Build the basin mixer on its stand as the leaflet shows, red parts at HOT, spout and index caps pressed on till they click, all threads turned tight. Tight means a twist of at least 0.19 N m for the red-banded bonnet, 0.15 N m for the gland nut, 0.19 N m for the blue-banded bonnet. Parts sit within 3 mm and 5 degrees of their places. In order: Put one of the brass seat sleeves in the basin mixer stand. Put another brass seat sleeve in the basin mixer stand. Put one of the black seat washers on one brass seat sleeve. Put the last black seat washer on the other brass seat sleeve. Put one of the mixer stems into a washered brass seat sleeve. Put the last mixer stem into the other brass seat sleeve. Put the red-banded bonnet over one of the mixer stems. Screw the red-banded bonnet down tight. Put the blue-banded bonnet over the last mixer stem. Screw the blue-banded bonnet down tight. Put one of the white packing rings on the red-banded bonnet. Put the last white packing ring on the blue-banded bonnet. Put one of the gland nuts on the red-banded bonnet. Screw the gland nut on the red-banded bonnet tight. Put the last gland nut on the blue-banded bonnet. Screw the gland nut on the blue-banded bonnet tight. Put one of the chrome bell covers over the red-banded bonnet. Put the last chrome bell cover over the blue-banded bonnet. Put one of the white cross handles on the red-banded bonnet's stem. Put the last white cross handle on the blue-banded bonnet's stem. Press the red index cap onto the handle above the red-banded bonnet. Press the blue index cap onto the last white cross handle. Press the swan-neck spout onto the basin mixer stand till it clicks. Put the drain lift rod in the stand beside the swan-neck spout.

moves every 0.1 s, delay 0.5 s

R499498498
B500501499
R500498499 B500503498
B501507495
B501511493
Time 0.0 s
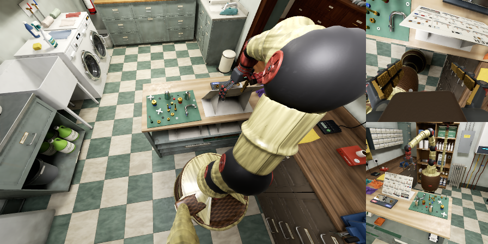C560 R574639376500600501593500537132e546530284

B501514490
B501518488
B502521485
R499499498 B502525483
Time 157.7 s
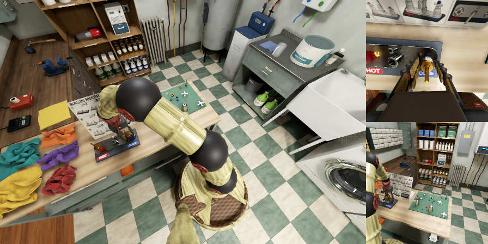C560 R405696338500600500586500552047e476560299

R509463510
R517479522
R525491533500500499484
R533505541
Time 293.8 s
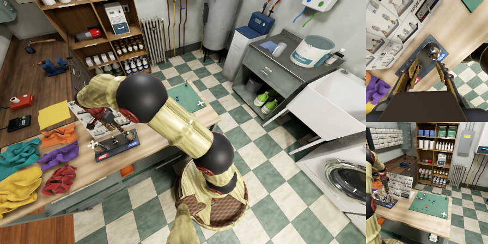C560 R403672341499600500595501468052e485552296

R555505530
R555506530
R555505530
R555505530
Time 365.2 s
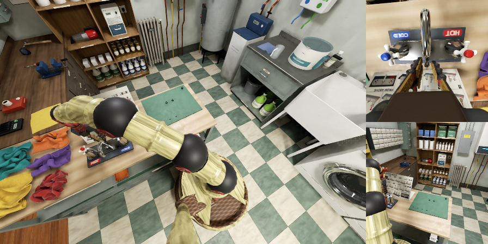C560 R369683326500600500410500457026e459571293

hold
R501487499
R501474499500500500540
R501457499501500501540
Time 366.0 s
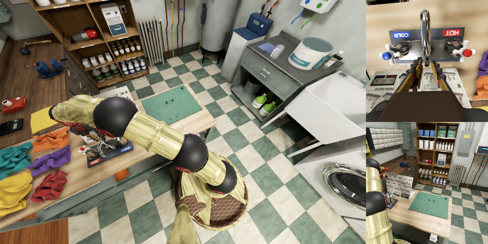C560 R368680326500600500410500457026e460570293

R500477500
R501490499
hold
hold
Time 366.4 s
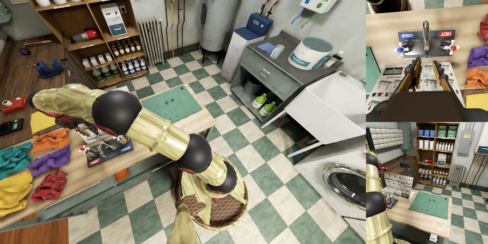C560 R368658326499600500409500457037e464563291

hold
hold
hold
hold
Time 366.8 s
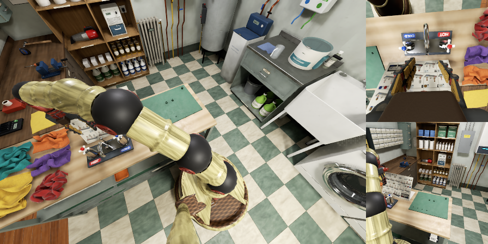C560 R368650326500600500409500457070e466561290

hold
hold
hold
hold
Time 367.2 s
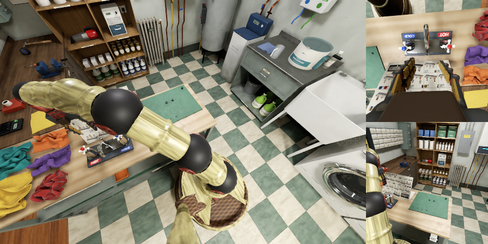C560 R368650326500600500410501457070e465561290

hold
hold
hold
hold
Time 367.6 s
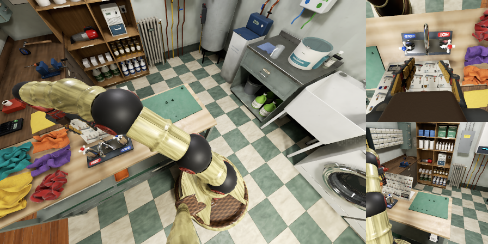C560 R368651326500600500410501457070e466561290

done
